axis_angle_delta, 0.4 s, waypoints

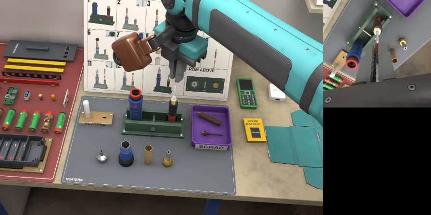R 732 -44 207, 0 0 -100, -98 -21 0, 6. Camera 291 373 814, 49 -42 -77, -60 -80 5

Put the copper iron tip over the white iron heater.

position: 0.0 0.0 -1.7; rotation: 0.03 0.17 0.98 0.5; gripper: 0.0
